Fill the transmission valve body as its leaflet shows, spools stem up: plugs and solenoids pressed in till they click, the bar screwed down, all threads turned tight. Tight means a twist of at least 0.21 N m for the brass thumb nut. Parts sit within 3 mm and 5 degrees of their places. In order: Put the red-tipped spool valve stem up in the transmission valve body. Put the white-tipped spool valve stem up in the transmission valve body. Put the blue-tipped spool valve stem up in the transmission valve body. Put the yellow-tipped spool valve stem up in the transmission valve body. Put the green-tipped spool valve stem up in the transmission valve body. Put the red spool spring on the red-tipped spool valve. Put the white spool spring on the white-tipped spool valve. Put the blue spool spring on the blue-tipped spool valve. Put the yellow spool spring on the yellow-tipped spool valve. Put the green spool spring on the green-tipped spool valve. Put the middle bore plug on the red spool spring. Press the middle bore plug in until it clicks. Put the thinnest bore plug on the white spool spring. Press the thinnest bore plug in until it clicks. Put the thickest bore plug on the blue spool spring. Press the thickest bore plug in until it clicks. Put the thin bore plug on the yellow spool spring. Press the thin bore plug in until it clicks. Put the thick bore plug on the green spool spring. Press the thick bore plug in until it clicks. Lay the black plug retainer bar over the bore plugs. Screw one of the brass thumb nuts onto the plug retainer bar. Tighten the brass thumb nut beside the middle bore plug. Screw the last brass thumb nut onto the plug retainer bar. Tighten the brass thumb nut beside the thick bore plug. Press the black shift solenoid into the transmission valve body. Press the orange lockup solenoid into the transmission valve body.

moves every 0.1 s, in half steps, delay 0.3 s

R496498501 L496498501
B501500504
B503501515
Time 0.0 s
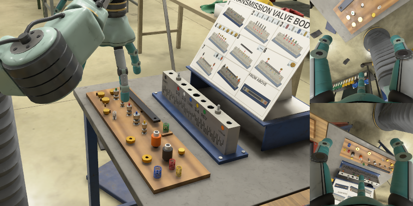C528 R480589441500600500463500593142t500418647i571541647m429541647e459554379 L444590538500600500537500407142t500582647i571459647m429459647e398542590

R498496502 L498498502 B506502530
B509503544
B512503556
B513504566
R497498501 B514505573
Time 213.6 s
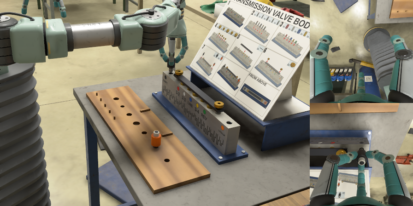C528 R520621555500600499510501600022t500481646i517510646m484509646e498574489 L408590587500600500579500439142t500582647i571459647m429459647e342542609

R496500499t500525486i467483476m532482475
R496508499t500529482i464481470m536480469
R498514498i464481470
R498520498
R498522498m537479468
R496522499i464480470
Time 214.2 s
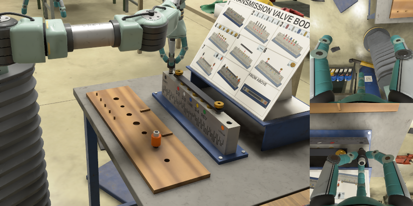C528 R520622555500600500510500600020t500482645i517510645m484509645e498575489 L408590587500600500579500439142t500582647i571459647m429459647e342542609

R496520499
R496520499
R496520499
R496520499
R496524499
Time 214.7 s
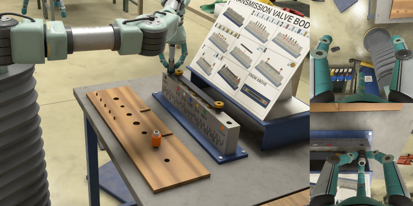C528 R520627555500600500510500600020t500483645i517510645m484509645e498578489 L408590587500600500579500439142t500582647i571459647m429459647e342542609

R498524500
Rt500528482i465479472m536480470
R498514500
R496504499
R496496499
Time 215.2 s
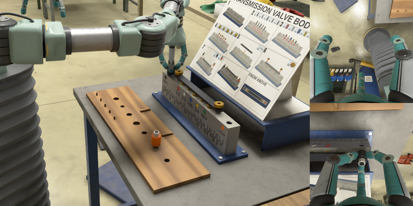C528 R520628555501600501510499599020t500483645i516510645m484508645e498579488 L408589587500600500579500439142t500582647i571459647m429459647e342542609

R496488499
R496488499
R496488499
hold
hold
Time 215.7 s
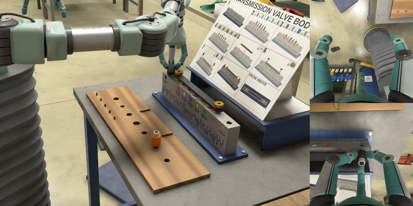C528 R520628555500600500510500599020t500482645i517510645m484508645e498578489 L408590588500600500579500439142t500582647i571459647m429459647e342543609

hold
Rt500522487i472484480m529484479
Rt500508497i489494495m511494495
Rt500499500i501500500m499500500
Rt500498500i501501500m499501500
Rt500498499i502502499m498502499
Rt500497499i503502499m497502499
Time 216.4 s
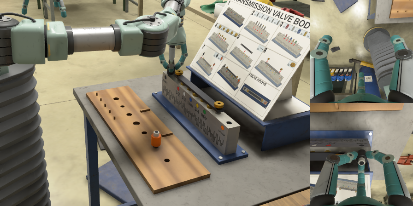C528 R520628555500600500510500600021t500481645i517510646m484508646e498578488 L408590587500600500579500439142t500582647i571459647m429459647e342542609

Rt500494500i505503500m494504500
Rt500495501i504502501
R496496497
R497476495m499501501
R496454487t500499501
